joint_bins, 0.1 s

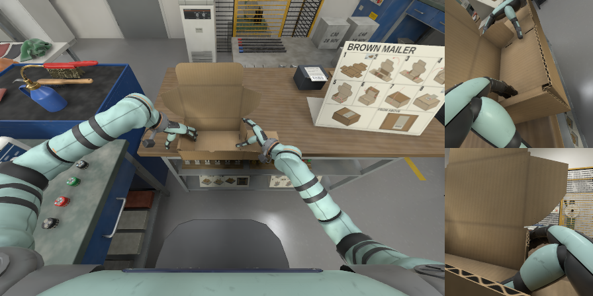R joints 13 25 -22 111 45 -28 40, 492 -70 886, 31 77 -56, 88 -2 47, 81, tips 26 -6 104, 16 99 98, 3 88 105. L joints 46 56 -41 114 95 -82 18, 446 154 891, -6 10 -99, -47 88 11, 81, tips 12 12 101, 18 -91 103, 4 -97 100. Torso joints 243. Base. Head 0 50. Camera 131 0 1354, 53 0 -85, 0 -100 0

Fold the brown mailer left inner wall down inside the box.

128 128 128 128 128 128 128 255 128 128 128 128 128 128 128 128 128 127 126 130 122 136 130 108 255 129 127 128 128 128 128 128 128 128 128 128 128 128 128 128
